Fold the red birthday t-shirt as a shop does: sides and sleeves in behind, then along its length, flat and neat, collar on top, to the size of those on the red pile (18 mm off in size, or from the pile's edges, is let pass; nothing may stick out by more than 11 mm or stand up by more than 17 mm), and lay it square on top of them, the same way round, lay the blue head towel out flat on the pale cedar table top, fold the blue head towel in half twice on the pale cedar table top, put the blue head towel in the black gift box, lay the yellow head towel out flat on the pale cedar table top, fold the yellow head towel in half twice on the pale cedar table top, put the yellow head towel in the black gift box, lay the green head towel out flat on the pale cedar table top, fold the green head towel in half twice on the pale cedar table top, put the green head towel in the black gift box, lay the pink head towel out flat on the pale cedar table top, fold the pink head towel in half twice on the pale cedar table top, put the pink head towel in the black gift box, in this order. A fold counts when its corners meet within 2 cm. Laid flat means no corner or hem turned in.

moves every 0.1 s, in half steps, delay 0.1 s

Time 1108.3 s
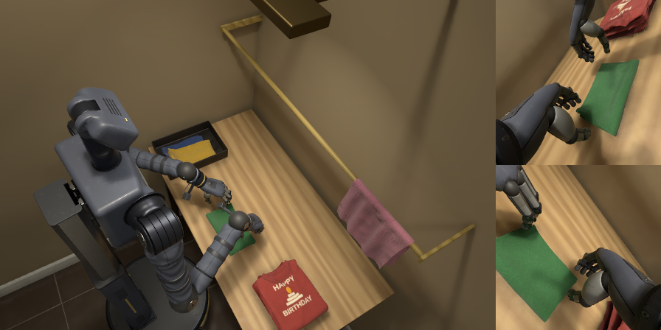C555 R514847411490599489566515573040t515519624i521574625m504575625r487575621l472577609e459812333 L483849445508600499402508516057t515489624i521417626m504417625r487416622l472413610e383808481

R513478473508502493500 L518500484501522503500t500504500i500497500m500497500r500497500l500498500
R514474471509502491500t500499500i500501500m500501500 L519500482501526503500t500504500i500496500m500496500r500496500l500498499
R514472471511504490500 L520500481501526503500t500504500i500496500m500496500r500496500l501497499
R514470471511504490500l500501500 L520500481501526503500t500504500i500496500m500496500r500496500
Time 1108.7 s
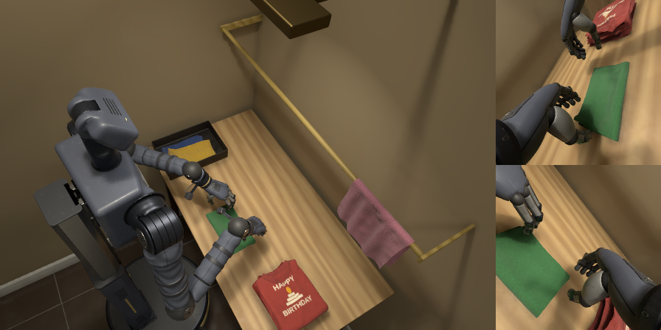C555 R517842405496600495568507573041t514519624i521575625m504575625r487576621l472578609e457810326 L487849442506600499406506532066t515494624i521413626m504413625r487412622l472412609e391806485

R514470471511502490500 L516502481501526503500t500504500i500496500m500496500r500496500l500494498
R514470471510502489500t501499500i500501500m500501500r500501500 L516502481499526502500t500504500i500496500m500496500r500496500
R515470472511504490500 L514500480499526502500t500504500i500496500m500496500r500496500l499496498
R515470472512504488500 L511500481501526503500t500504500i500496500m500496500r500496500l500497499
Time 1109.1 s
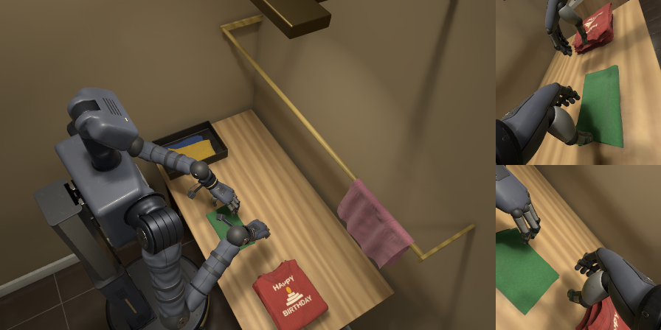C555 R520836399504600503570495571043t515518624i521576625m504576625r487576621l472578609e454807318 L491849438504600498413504550076t515499624i521407626m504408625r487407622l473406607e399803487

R515468472514504484500t500499500 L511502481502526501500t500504500i500496500m500496500r500496500l500496498
R517468473515504483500r500501500l500501500 L509502480500526500500t500504500i500496500m500496500r500496500l500495498
R519466474517504482500 L509502480500526500500t501504500i500497500m500496500r500496500l499495498
R522466477518504480500t500499500i500501500m500501500 L509506480502524501500t501504500i500496500m500495500r500496500l499495498
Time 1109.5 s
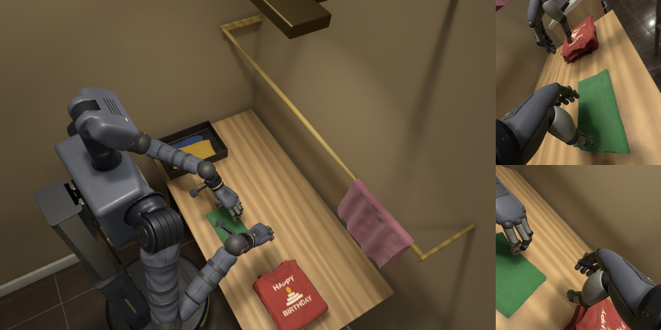C555 R524830394513598512571482568044t515517624i521576625m504576625r487577621l472579609e449804313 L493850434503600498423503564085t514503624i521403626m504403625r487403622l473404607e404801488

R523466480518506480500 L508506482502524501500t500503500r500497500
R525466481517506482500 L507508481499524502500t500504500i500497500m500496500r500496500l500497498
R524464482518504480500 L504510486500524500500l500498499
R525464485518504480500 L501514487500522500500t500502499i500498499m500497499r500497500l500498499
